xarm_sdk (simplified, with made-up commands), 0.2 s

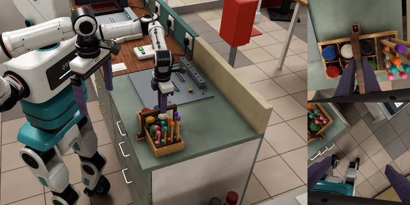R 410 -158 422, 0 0 -100, 0 -100 0, 128. L 486 170 150, 0 1 -100, 73 -69 0, 17. Base. Camera 905 -733 1024, -35 68 -64, 89 45 -1
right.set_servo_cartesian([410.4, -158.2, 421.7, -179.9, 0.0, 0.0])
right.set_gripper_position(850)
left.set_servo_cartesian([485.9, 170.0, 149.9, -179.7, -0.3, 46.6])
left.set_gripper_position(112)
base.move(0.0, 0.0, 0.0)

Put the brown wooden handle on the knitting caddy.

left.set_servo_cartesian([485.9, 169.9, 150.0, -179.8, -0.4, 46.6])
left.set_gripper_position(186)
